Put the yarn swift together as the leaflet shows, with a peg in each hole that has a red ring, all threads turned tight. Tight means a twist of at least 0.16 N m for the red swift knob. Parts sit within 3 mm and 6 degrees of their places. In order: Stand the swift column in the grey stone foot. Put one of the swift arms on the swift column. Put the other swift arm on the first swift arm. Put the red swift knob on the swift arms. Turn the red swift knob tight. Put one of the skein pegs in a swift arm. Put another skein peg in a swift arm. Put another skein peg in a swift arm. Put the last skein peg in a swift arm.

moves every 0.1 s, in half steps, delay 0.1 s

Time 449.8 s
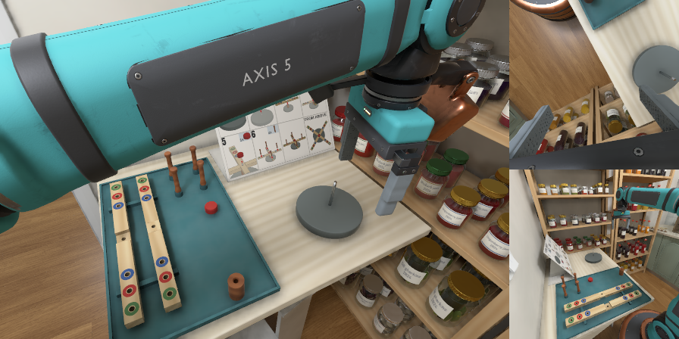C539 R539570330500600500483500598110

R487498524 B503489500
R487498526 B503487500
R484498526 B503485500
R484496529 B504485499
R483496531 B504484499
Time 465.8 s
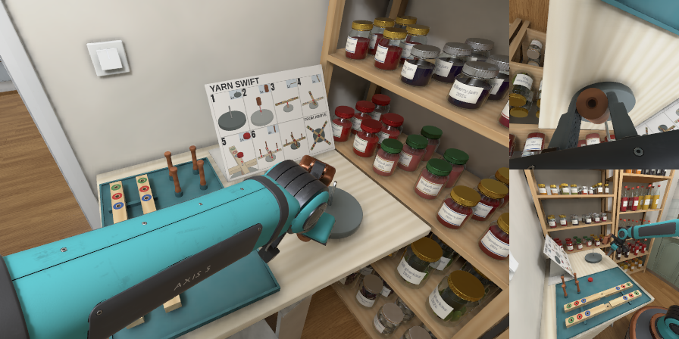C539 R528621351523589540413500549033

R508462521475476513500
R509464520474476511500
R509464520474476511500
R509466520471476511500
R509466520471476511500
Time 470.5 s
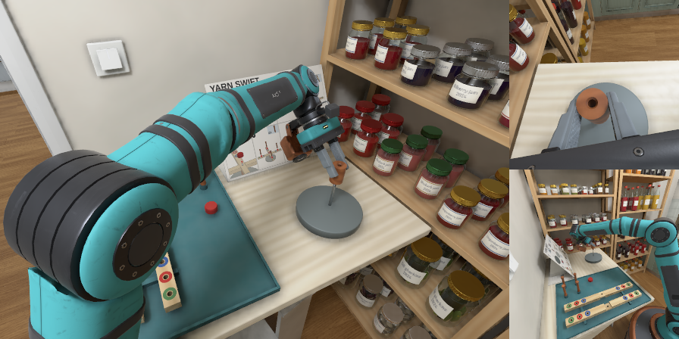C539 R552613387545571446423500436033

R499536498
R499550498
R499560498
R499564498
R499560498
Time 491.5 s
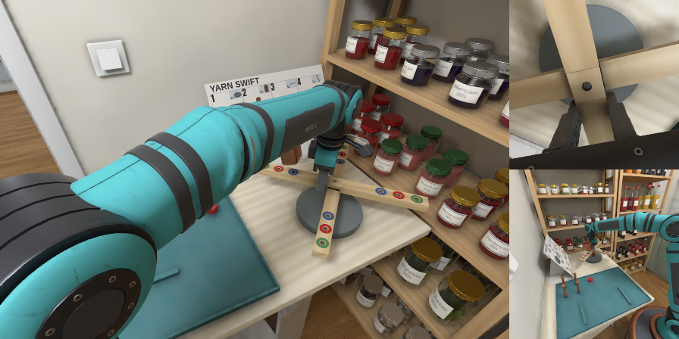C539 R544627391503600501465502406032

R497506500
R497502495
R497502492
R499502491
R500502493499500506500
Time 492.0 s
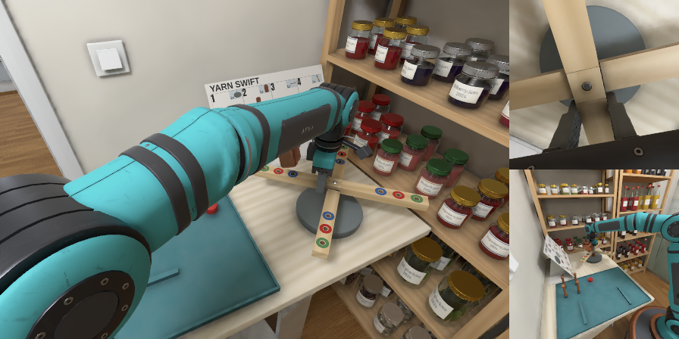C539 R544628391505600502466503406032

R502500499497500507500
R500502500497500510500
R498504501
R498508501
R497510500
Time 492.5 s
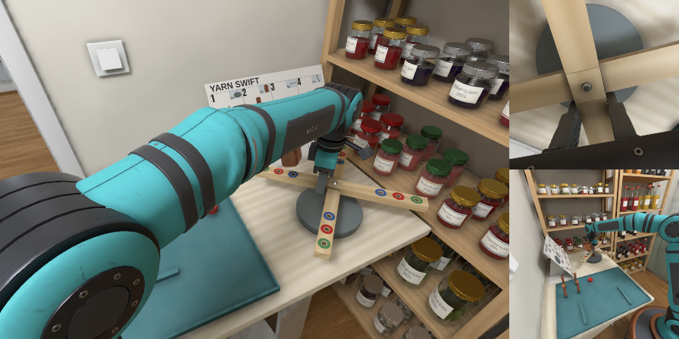C539 R544628391501600500466500406032

R499512498
R499510498
hold
hold
R499498498500502500516
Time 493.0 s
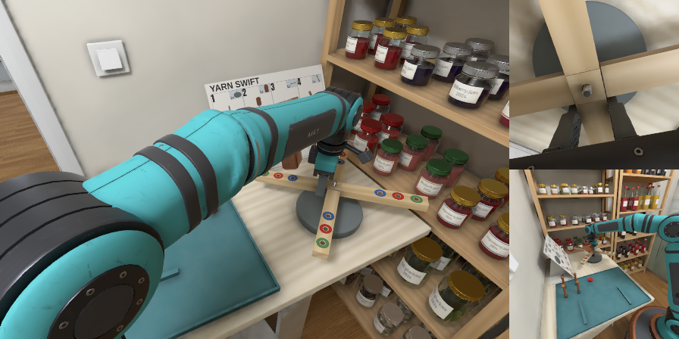C539 R544630391500600500466500406032

R499494498
R499472498
R493446497500498500510
R466430497500496500500
R433430496500492500500
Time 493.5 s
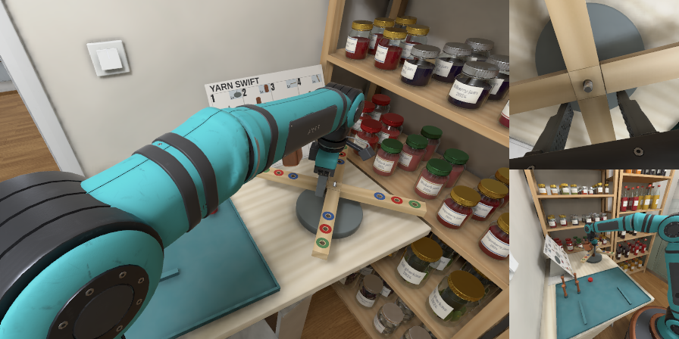C539 R544625391500600500466500406058

R402446493500490500500
R387466492500490500500
R378486493500490500500
R375496493500490500500
R375504493500488500500
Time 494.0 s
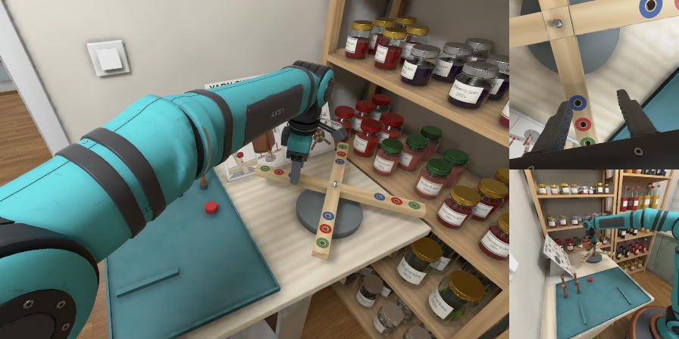C539 R521616390500600500473500404058

R378510493501488502500
R378518493501488502500
R379524492501488502500
R381532494500488500500
R385540493500488500500
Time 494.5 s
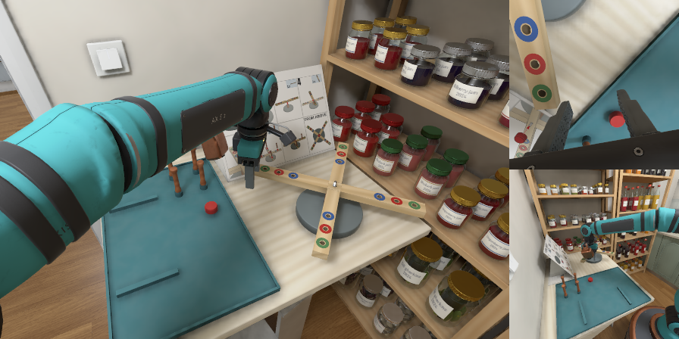C539 R493620389500600500482500402058

R391554494501488502500
R402564493501490502500
R428572495501490502500
R453570496
R479548498501496502500
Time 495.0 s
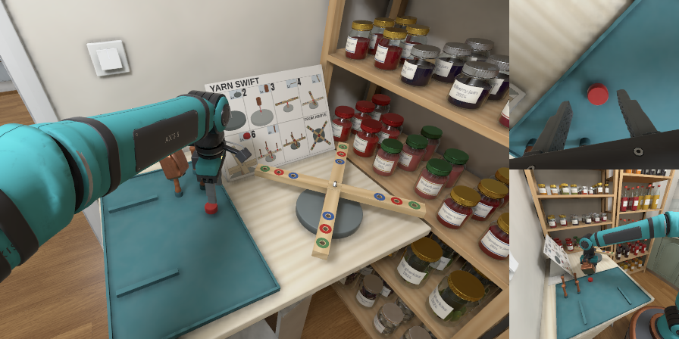C539 R472634388501600500490500400058

hold
hold
hold
hold
R499506498
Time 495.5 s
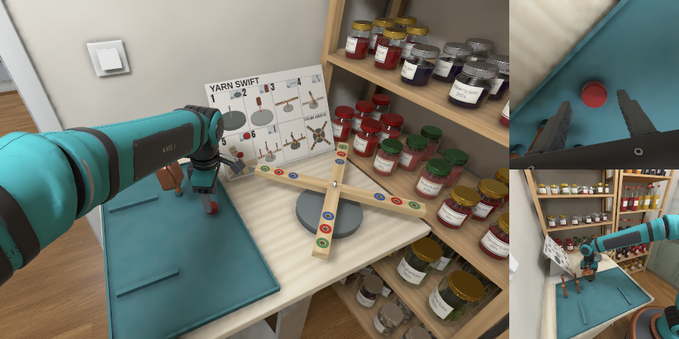C539 R470639388500600500491500400058

R500516497500500500492
R500524497
R500524497
R499522498
R499516498
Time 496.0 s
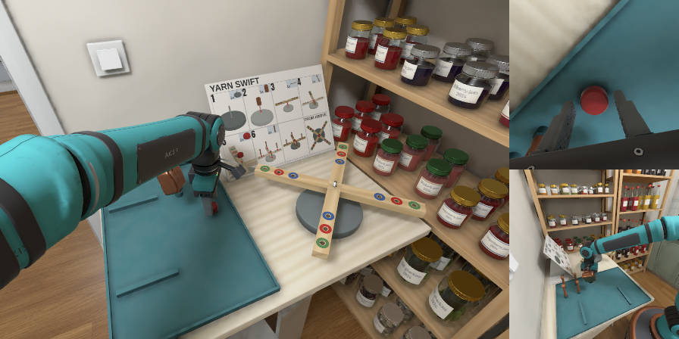C539 R470644388500600500491500400050

R499510498
R499504498
hold
hold
R498498497500500500460
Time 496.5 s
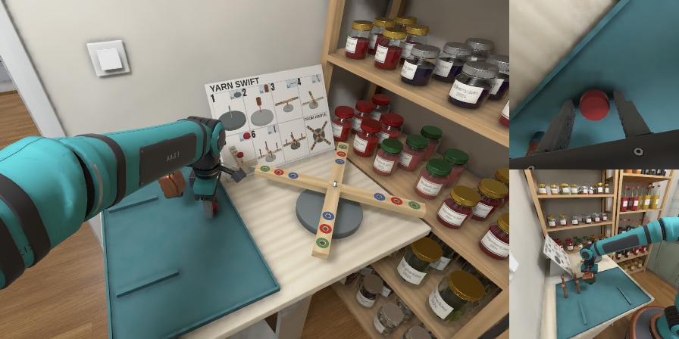C539 R471646388500600500491500400050

R498498497500500500460
R499498498500500500460
R499498498500500500490
R499498498500500500490
R499498498500500500490
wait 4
R506470498500498500500
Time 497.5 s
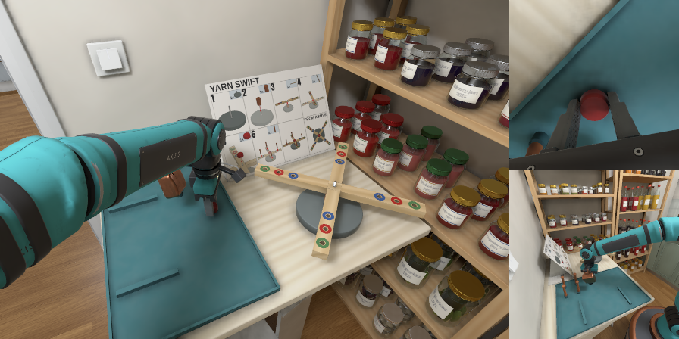C539 R470646388500600500491500400035

R519444499500494500500
R548424498500488500500
R574422497500484500500
R597428498500482500500
R606434498500482497500
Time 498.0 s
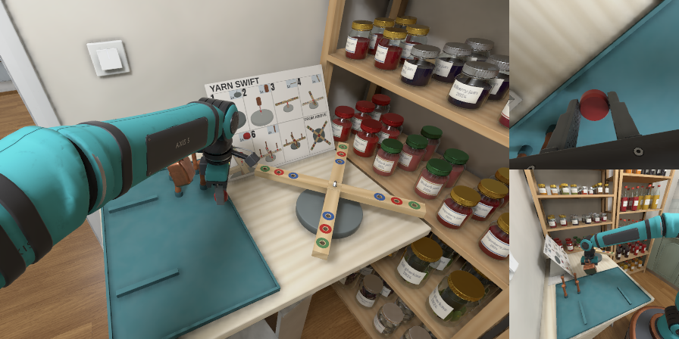C539 R482631388499600500500500400035

R611442498500480497500
R612446499500478497500
R614450498499478498500
R616454499499478498500
R618458498499478498500
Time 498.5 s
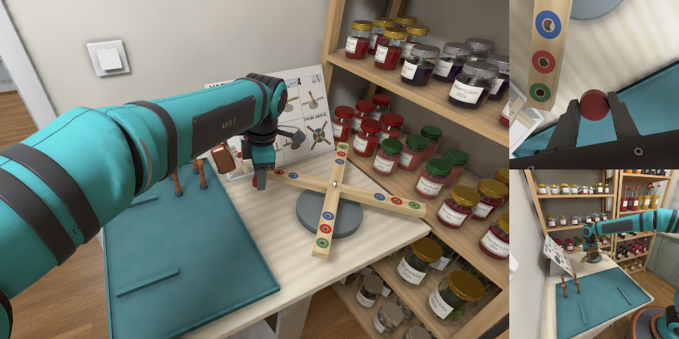C539 R508620388499600500517500401035

R618460498500478497500
R618464498500478497500
R619468499500478497500
R621476498500480500500
R619486499500480500500
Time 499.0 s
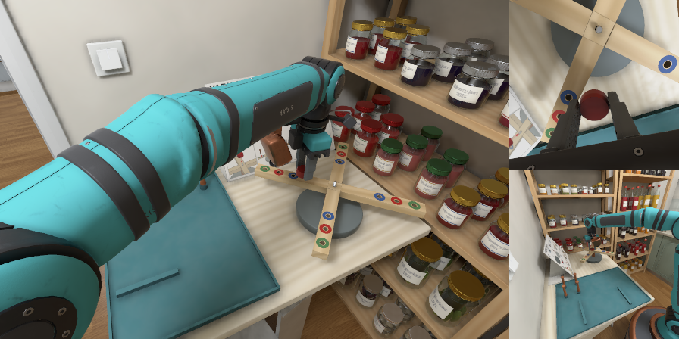C539 R536612388499600500534500406035

R599504499499484498500
R575520499500488497500
R540520498500494497500
hold
hold
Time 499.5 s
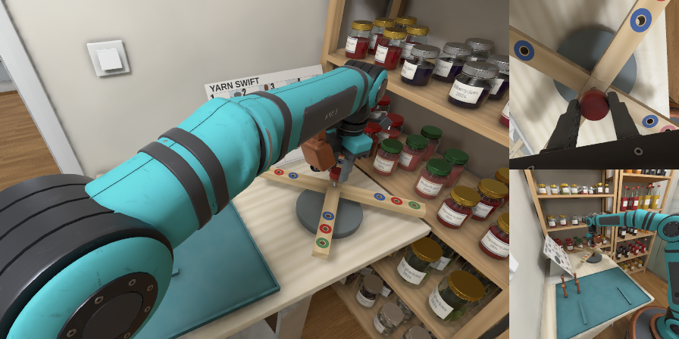C539 R552615388500600500542500409035

hold
hold
R499504498
R498510497
R498512497
R498512497
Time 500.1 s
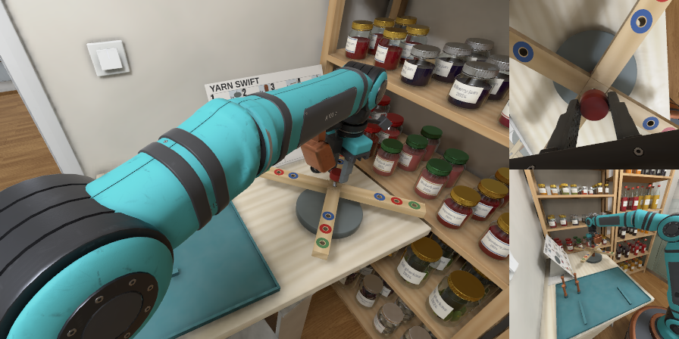C539 R551617388500600500542500409035

R499510498
R499510498
R499508498
R499508498
R499508498
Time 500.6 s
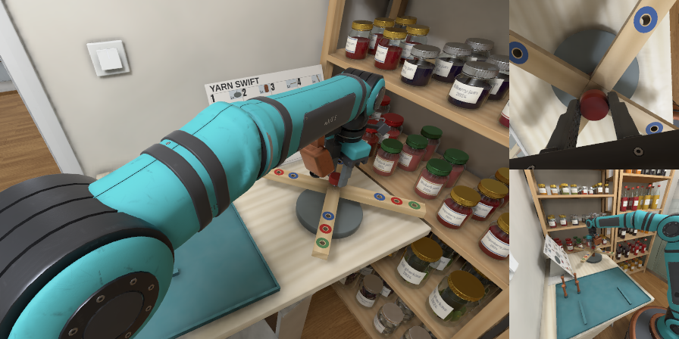C539 R551620388500600500542500409035

R499506498
hold
hold
R498502497500544500500
R498502497500588500500
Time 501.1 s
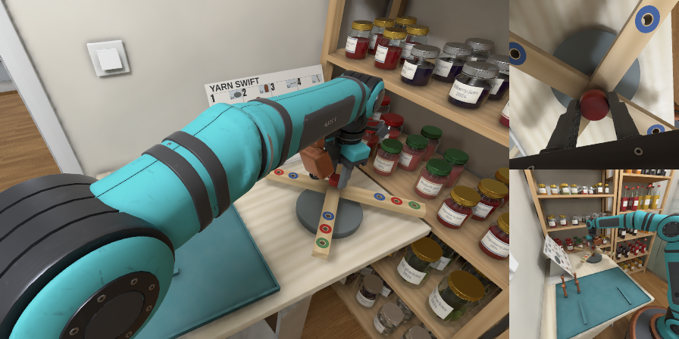C539 R551620388500600500536500407035

R498502497500620500500
R498502497500626500500
R496502498500628500500
R497502500500628500500
R497500500500628500500
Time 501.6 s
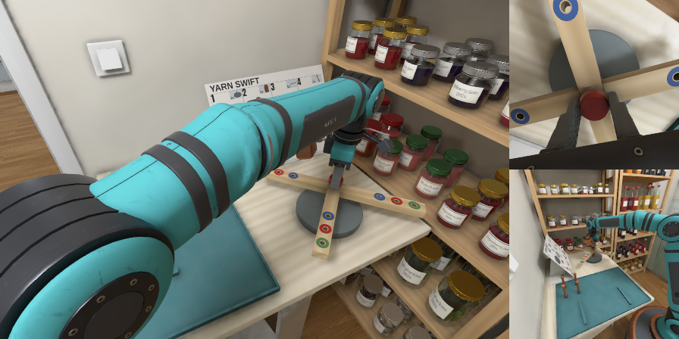C539 R551620388500600500444500417035

R497500500500628500500
R497500500500628500500
R497500500500626500500
R497500500502626499500
R497500500502628499500
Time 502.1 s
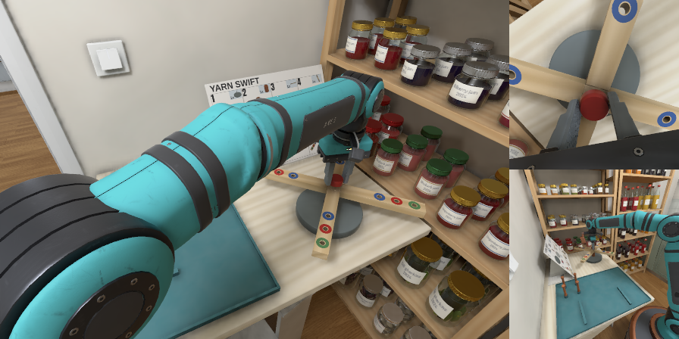C539 R551620388500600499400500502035

R498500501502628499500
R498500501502628499500
R500500500502628499500
R500500500502628499500
R500500500500628500500
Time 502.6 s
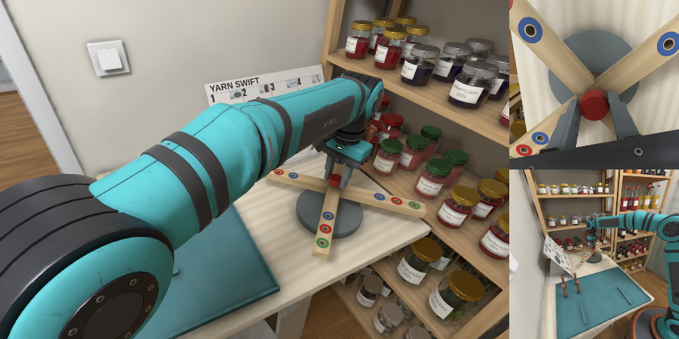C539 R551621388500600500448500585035

R500500500500628500500
R500500500500628500500
R500500500499628498500
R500500500499628498500
R502500499499628498500
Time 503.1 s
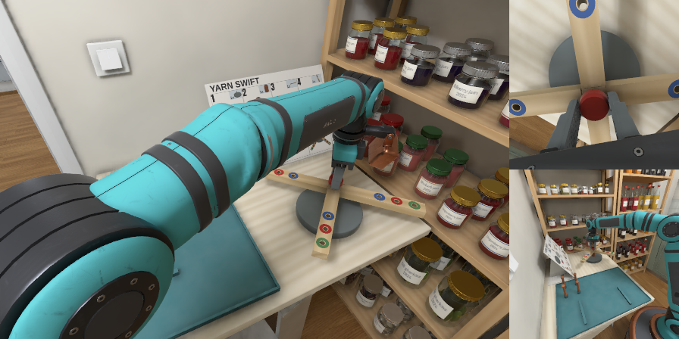C539 R551621388500600500543500590035

R500500497499628498500
R500500497500626500500
R500500497500626500500
R500500497500628500500
R500500497500628500500
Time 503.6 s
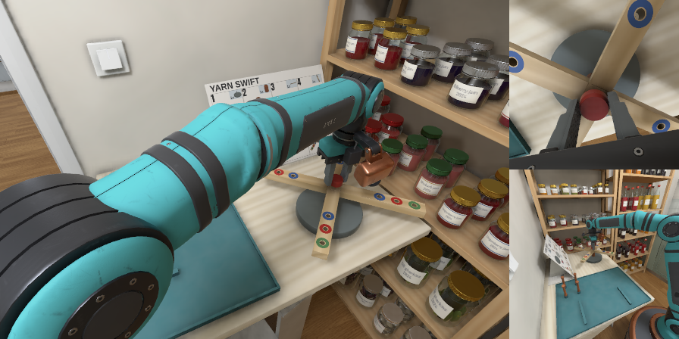C539 R551621388500600500599500513035

R500500497500620500500
R499500498498584501500
hold
R498498497500512500500
hold
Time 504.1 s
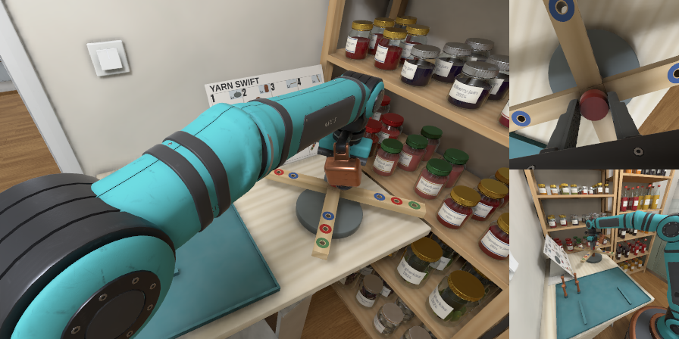C539 R551621388500600500591500457035

hold
R498500497500500500512
R498500497500492500500
R498498497500452500500
R499496498500410500500
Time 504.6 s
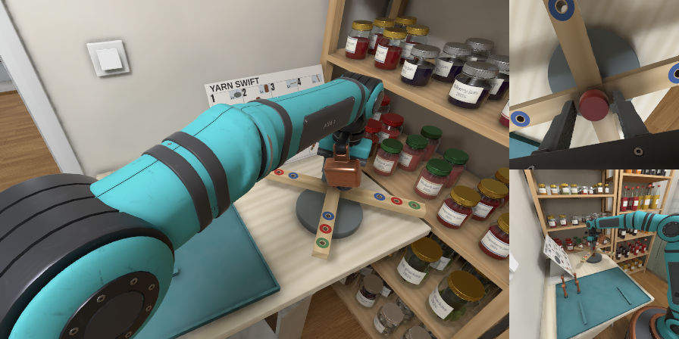C539 R551621388500600500594500465047

R499496498500380500500
R499498498500370500500
R499496498500368500500
R499496498502368499500
R498496497502368499500
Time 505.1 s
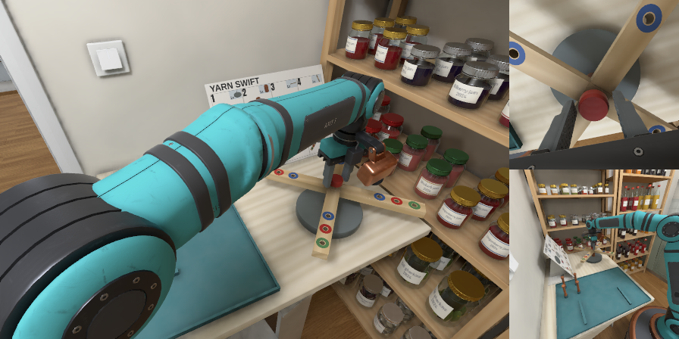C539 R551621388499600500580501559047

R498496497502368499500
R498496497500370500500
R499498498500370500500
R499498498500370500500
R499496498502368499500
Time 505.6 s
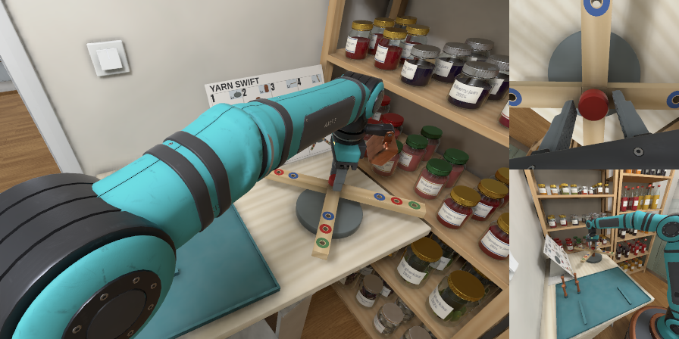C539 R551621388500600499490500599047

R498496497502368499500
R498496497502368499500
R499498498500370500500
R499498498500370500500
R499498498501370502500
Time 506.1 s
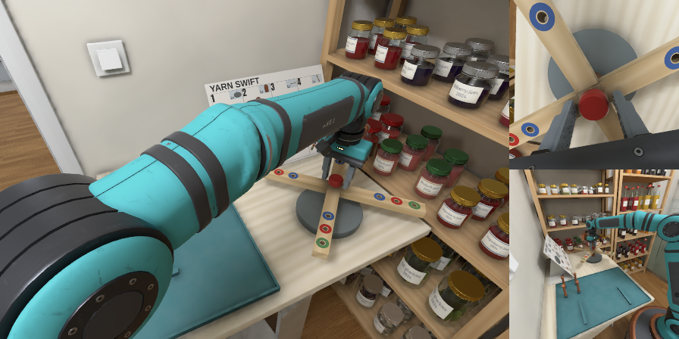C539 R551621388500600500409500542047

R498496497501368502500
R499496498500368500500
R499496498500368500500
R499496498500370500500
R500496497500370500500
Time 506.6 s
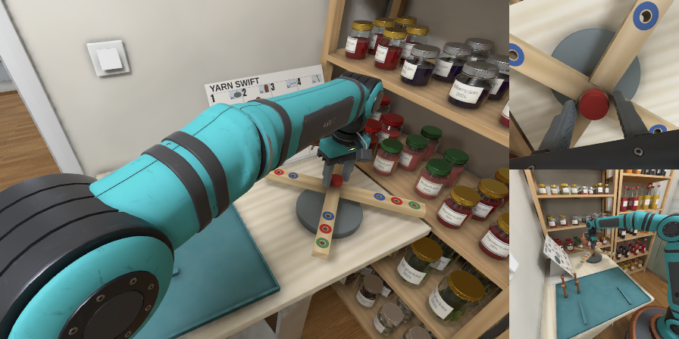C539 R551621388500600500418500443047

R499496498500370500500
R499498498500376500500
R499498498500412500500
R499498498500452500475
hold
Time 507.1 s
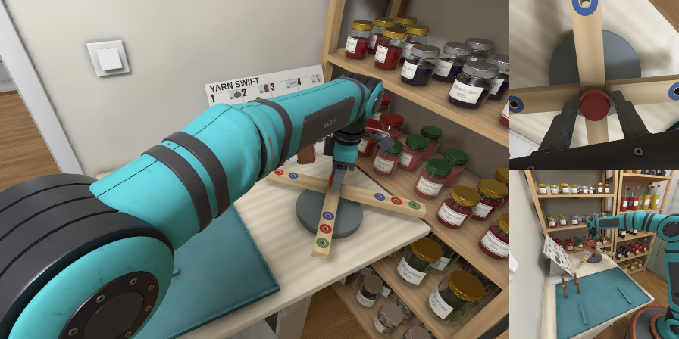C539 R551621388500600500484500401035

R499496498500504500500
R499496498500548500500
R499496498500592500500
R499496498500624500500
R499496498500632500500
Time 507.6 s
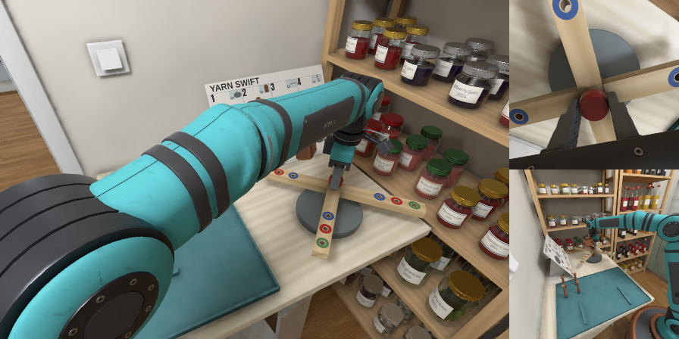C539 R551621388500600500444500417034

R499496498500634500500
R499496498500634500500
R499496498500634500500
R499496498500632500500
R499496498500632500500
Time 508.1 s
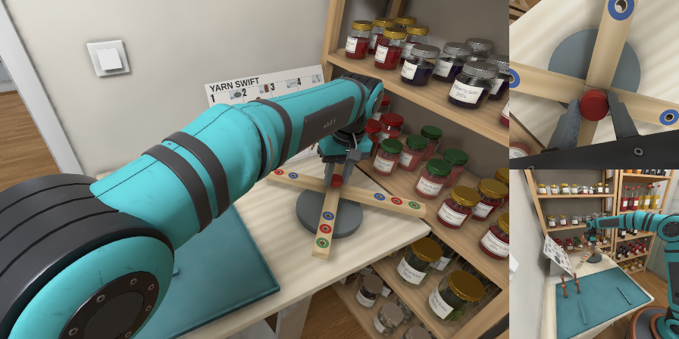C539 R551621388500600500400500507034

R500496500500632500500
R500496500500634500500
R500496500500634500500
R500496500502634499500
R500496500502632499500
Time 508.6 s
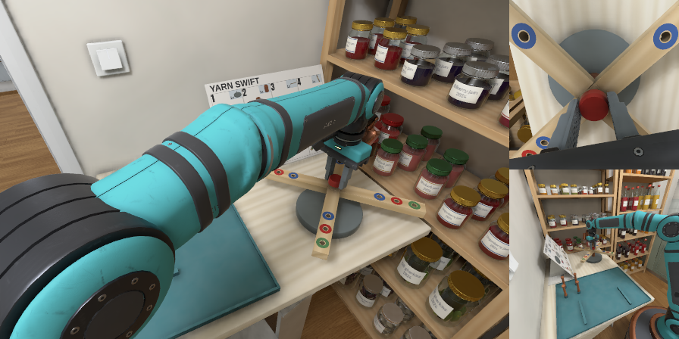C539 R551621388500600500456500590034

R500496500500632500500
R500496500500632500500
R499496498499632498500
R499496498499634498500
R499496498499634498500
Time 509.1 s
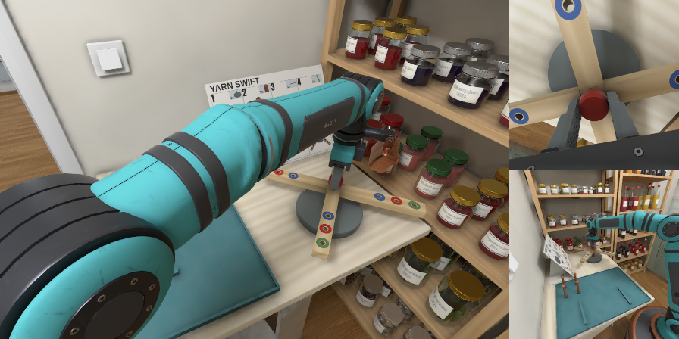C539 R551621388500600500555500583034

R500496497500634500500
R500496497500632500500
R500496497500632500500
R499496498500632500500
R499496498500624500500
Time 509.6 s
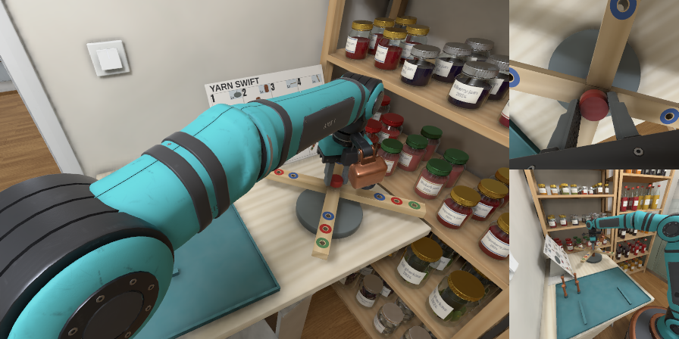C539 R551621388500600500600500494034

R499496498500586500500
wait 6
R499494498
hold
hold
R499494498500500500513
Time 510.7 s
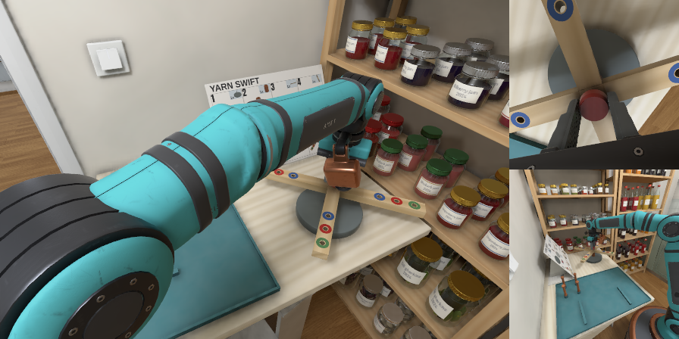C539 R551621388500600500590500457034

R499494498500492500500
R499496498500454500500
R498498497500410500500
R498498497500378500500
R498496497500370500500
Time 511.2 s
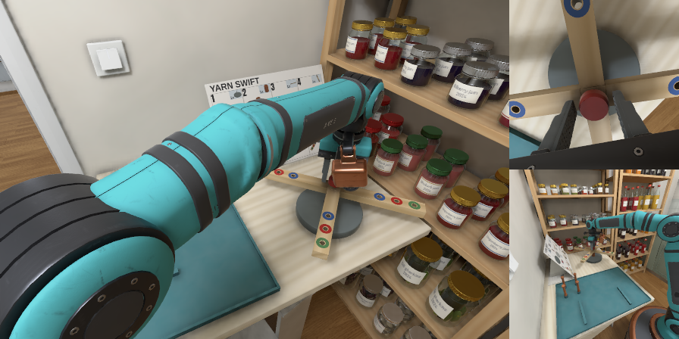C539 R551621388500600500600500491047

R499496498500368500500
R499496498500368500500
R499496498502368499500
R498496497502370499500
R498496497502370499500
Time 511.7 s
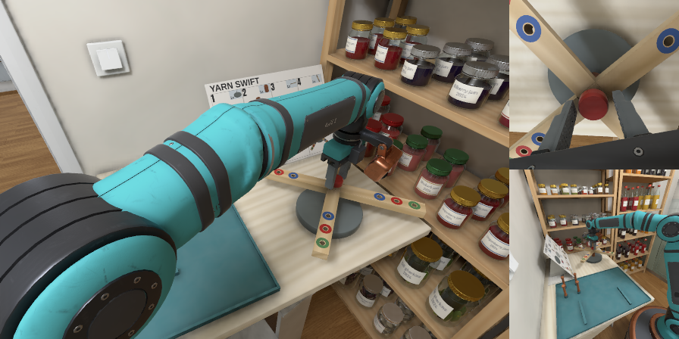C539 R551621388499600500558500581047

R499498498500370500500
R499498498500368500500
R499498498500368500500
R498496497502368499500
R498496497502370499500
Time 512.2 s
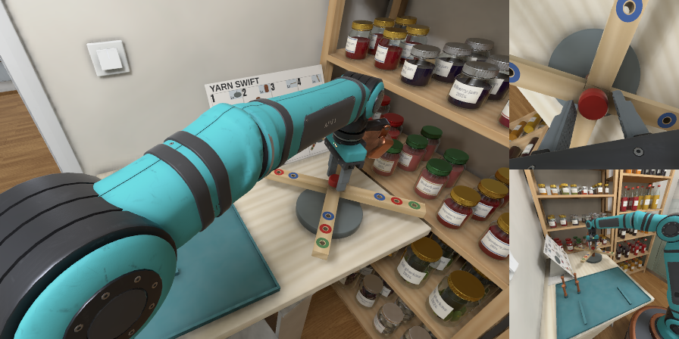C539 R551621388500600499460500591047

R499496498502370499500
R499496498500370500500
R499498498501368502500
R499498498501368502500
R499498498500368500500
